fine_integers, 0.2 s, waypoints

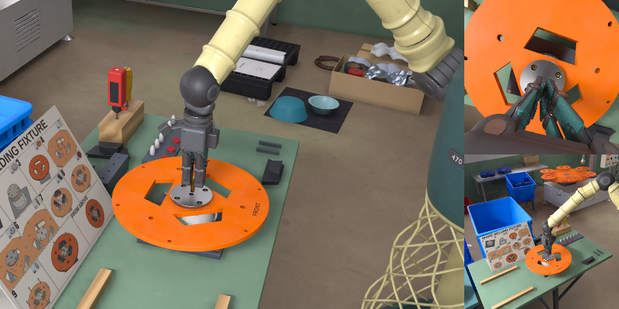R 784 -238 144, 1 0 -100, -63 -78 -1, 6. Base. Camera 1308 813 911, -44 -74 -51, -88 46 9
78375,-23784,14378,-29577,10441,-95,581,0,0,0

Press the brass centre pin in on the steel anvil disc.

78381,-23837,14309,-29578,10438,-87,0,-1,0,-3
